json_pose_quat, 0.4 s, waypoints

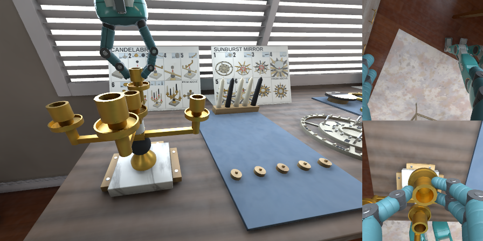R 508 -142 221, 1 -4 -100, -32 -95 4, 22, tips 0 -19 144, 12 20 146, -12 19 146. L 221 468 396, 0 0 -100, 0 -100 0, 126, tips 0 75 145, 12 -74 147, -12 -74 147. Base. Head -34 30. Camera 182 -51 276, 72 -48 -50, -56 -83 0
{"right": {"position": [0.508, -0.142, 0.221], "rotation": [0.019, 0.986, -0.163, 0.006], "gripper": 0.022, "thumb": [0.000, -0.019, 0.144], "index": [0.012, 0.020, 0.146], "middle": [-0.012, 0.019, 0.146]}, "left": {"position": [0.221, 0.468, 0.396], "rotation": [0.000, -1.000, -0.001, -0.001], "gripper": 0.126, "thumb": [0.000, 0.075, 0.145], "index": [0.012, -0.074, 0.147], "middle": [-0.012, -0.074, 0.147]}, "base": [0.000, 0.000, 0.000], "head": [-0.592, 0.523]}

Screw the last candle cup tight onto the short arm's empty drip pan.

{"right": {"position": [0.507, -0.142, 0.220], "rotation": [0.019, 0.994, -0.112, 0.008], "gripper": 0.024, "thumb": [0.000, -0.021, 0.144], "index": [0.012, 0.021, 0.146], "middle": [-0.012, 0.022, 0.146]}}
